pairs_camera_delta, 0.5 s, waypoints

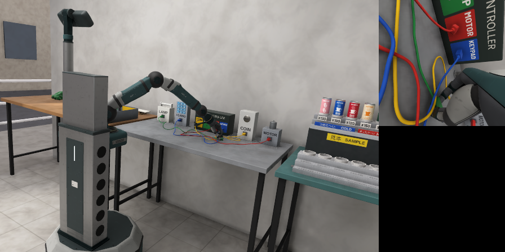R 209 81 1896, 39 91 -12, 56 -13 82, 3, tips 15 35 124, 15 61 125, 6 44 69. Base. Camera 1293, 9 -97 -22

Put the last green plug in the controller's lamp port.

position x=+22 y=-15 z=-18 rotation rx=-0.9 ry=+0.6 rz=-0.1 grip=-3 thumb thumb_x=+1 thumb_y=+11 thumb_z=-4 index index_x=+2 index_y=-13 index_z=-4 middle middle_x=+0 middle_y=+0 middle_z=-6
